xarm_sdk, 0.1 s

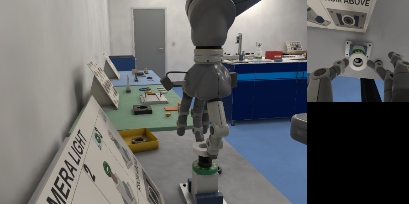R 586 92 153, 0 0 -100, -14 -99 0, 51, tips 0 -38 176, 30 95 176, 0 37 178, -30 94 176. Base. Camera 865 568 376, -30 -92 -23, -95 32 -2
arm.set_servo_cartesian([586.5, 92.2, 153.3, -179.9, -0.1, -8.3])
arm.set_gripper_position(287)
arm.move_thumb(0.0, -38.2, 175.6)
arm.move_index(30.3, 94.9, 176.2)
arm.move_middle(0.0, 36.5, 177.6)
arm.move_ring(-30.3, 93.9, 176.0)
base.move(0.0, 0.0, 0.0)

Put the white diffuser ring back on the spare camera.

arm.set_servo_cartesian([585.7, 91.8, 147.2, -179.9, -0.1, -8.3])
arm.set_gripper_position(206)
arm.move_thumb(0.0, -25.2, 173.1)
arm.move_index(30.3, 94.5, 176.3)
arm.move_middle(0.0, 16.5, 172.9)
arm.move_ring(-30.3, 94.0, 175.9)
